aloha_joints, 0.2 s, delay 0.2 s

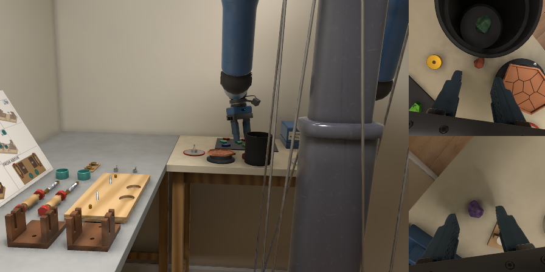R joints 4 13 75 0 -88 -57, 511 -248 47, 0 0 -100, -79 61 0, 54. L joints -7 16 75 9 -102 40, 484 135 79, -20 -13 -97, -54 84 0, 44. Torso joints 823. Base. Camera -934 331 409, 97 -3 -22, -3 -100 3
[-0.115, 0.277, 1.307, 0.156, -1.773, 0.699, 0.46, 0.075, 0.225, 1.301, 0.001, -1.528, -0.989, 0.58, 0.823, 0.000, 0.000, 0.000]

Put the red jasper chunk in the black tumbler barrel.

[-0.084, 0.291, 1.225, 0.216, -1.724, 0.804, 0.46, 0.075, 0.225, 1.301, 0.001, -1.528, -0.989, 0.58, 0.823, 0.000, 0.000, 0.000]
